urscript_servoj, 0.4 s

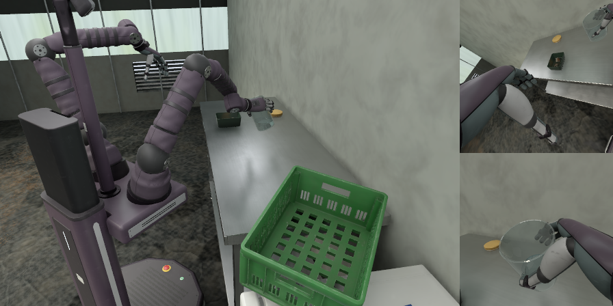R joints -18 35 -11 94 51 -30 -12, 789 -179 1066, 68 27 -68, 64 -67 38, 92, tips 15 -8 140, 21 98 141, 3 99 141, -13 97 136, -28 96 121. L joints -6 -15 16 113 -31 56 28, 466 226 1269, 0 0 -100, -100 0 0, 114, tips 15 24 137, 21 -109 141, 4 -109 141, -13 -110 136, -28 -111 118. Torso joints 538. Camera -520 -981 1600, 71 54 -46, 60 -80 -3
servoj([-0.3100, 0.6064, -0.1997, 1.6328, 0.8882, -0.5256, -0.2172]) # right
rq_move(50) # right
set_thumb([0.015, -0.008, 0.140]) # right
set_index([0.021, 0.098, 0.141]) # right
set_middle([0.003, 0.099, 0.141]) # right
set_ring([-0.013, 0.097, 0.136]) # right
set_little([-0.028, 0.096, 0.121]) # right
servoj([-0.1049, -0.2687, 0.2853, 1.9689, -0.5340, 0.9742, 0.4834]) # left
rq_move(0) # left
set_thumb([0.015, 0.024, 0.137]) # left
set_index([0.021, -0.109, 0.141]) # left
set_middle([0.004, -0.109, 0.141]) # left
set_ring([-0.013, -0.110, 0.136]) # left
set_little([-0.028, -0.111, 0.118]) # left
set_torso([0.538])

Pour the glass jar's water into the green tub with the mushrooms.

servoj([-0.4972, 0.8451, -0.2464, 1.3162, 1.2945, -0.6758, -0.7976]) # right
rq_move(83) # right
set_thumb([0.016, 0.026, 0.141]) # right
set_index([0.020, 0.080, 0.141]) # right
set_middle([0.004, 0.089, 0.140]) # right
set_ring([-0.012, 0.091, 0.136]) # right
servoj([-0.1050, -0.2703, 0.2849, 1.9704, -0.5331, 0.9734, 0.4832]) # left
